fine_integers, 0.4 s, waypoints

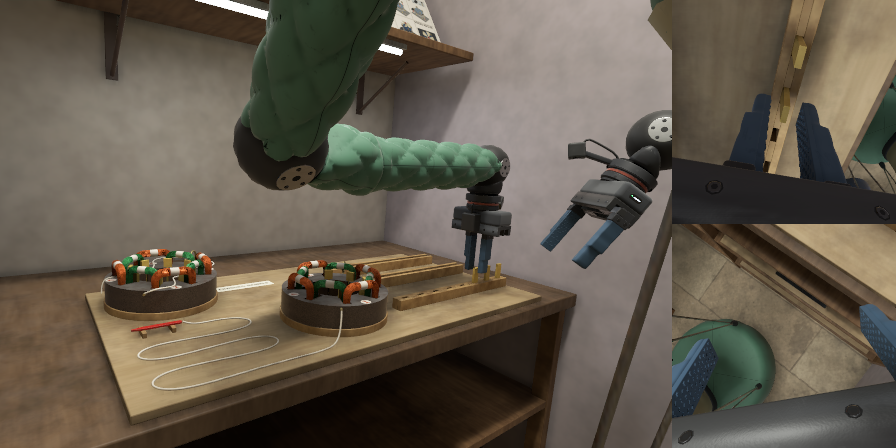R 413 -194 995, 27 47 -84, 86 -51 -1, 110. L 636 -231 909, 0 0 -100, -98 -20 0, 22. Base. Camera -12 406 1115, 89 -42 -15, -42 -91 6
41346,-19375,99463,-24021,-13680,-7102,11000,63568,-23088,90914,24285,-19875,49,2162,0,0,0

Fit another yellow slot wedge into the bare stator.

41374,-19352,99458,-24031,-13575,-7191,11000,63555,-23095,90954,24335,-19906,-24,0,8,-7,-6
